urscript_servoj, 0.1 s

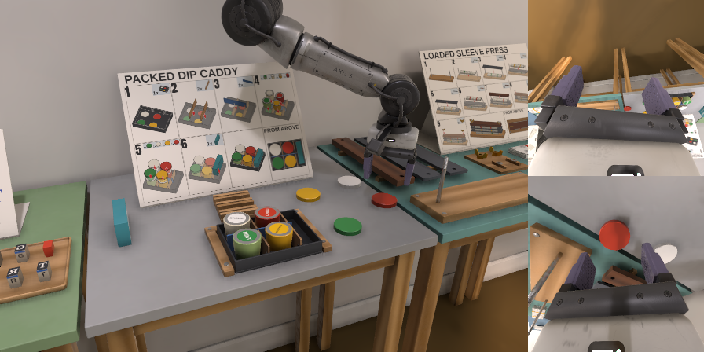R joints -19 11 -72 83 -16 -68 -77, -21 11 865, 0 0 -100, -42 -91 0, 73. L joints 17 22 -36 97 28 -97 36, 440 179 1056, 0 0 -100, 0 -100 0, 94. Torso joints 687. Base. Camera 760 -262 1231, -91 1 -42, 1 100 -1
servoj([-0.3335, 0.1861, -1.2587, 1.4478, -0.2860, -1.1831, -1.3409]) # right
rq_move(57) # right
servoj([0.2983, 0.3902, -0.6300, 1.6894, 0.4903, -1.6992, 0.6328]) # left
rq_move(0) # left
set_torso([0.687])
set_base([0.000, 0.000, 0.0000])

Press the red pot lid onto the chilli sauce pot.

servoj([-0.3295, 0.1757, -1.2594, 1.4177, -0.2853, -1.1627, -1.3362]) # right
set_base([0.000, 0.000, 0.0001])
